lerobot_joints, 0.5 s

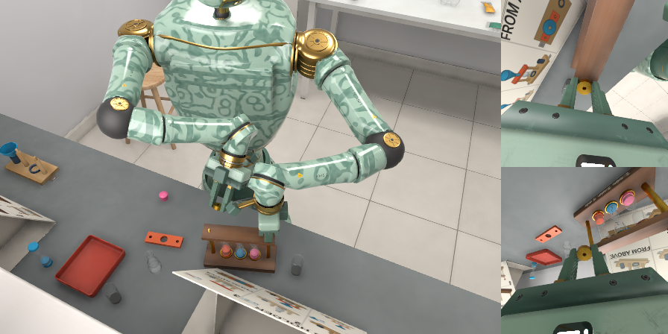R joints 102 -5 -110 110 104 -121 2, 407 25 162, 52 -22 -82, 39 92 0, 26. L joints 79 40 -77 109 113 -116 24, 467 168 151, 0 1 -100, -99 -14 0, 26. Torso joints 274. Base. Camera 989 221 1002, -65 -12 -75, -15 99 -2
{"right_j1.pos": 101.6, "right_j2.pos": -5.4, "right_j3.pos": -109.8, "right_j4.pos": 109.9, "right_j5.pos": 103.6, "right_j6.pos": -120.9, "right_j7.pos": 2.4, "right_grip.pos": 23, "left_j1.pos": 79.0, "left_j2.pos": 39.7, "left_j3.pos": -77.0, "left_j4.pos": 108.7, "left_j5.pos": 113.0, "left_j6.pos": -116.4, "left_j7.pos": 23.8, "left_grip.pos": 24, "t1.pos": 274.2, "forward.pos": 0.0, "left.pos": 0.0, "turn_left.pos": 0.0}

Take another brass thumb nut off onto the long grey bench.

{"right_j1.pos": 99.5, "right_j2.pos": 0.4, "right_j3.pos": -101.7, "right_j4.pos": 108.1, "right_j5.pos": 110.4, "right_j6.pos": -115.2, "right_j7.pos": -4.0, "right_grip.pos": 0, "left_j1.pos": 84.8, "left_j2.pos": 40.4, "left_j3.pos": -84.2, "left_j4.pos": 108.3, "left_j5.pos": 113.0, "left_j6.pos": -109.9, "left_j7.pos": 81.6, "left_grip.pos": 0, "t1.pos": 274.6, "forward.pos": -0.1, "left.pos": 0.0, "turn_left.pos": 0.0}
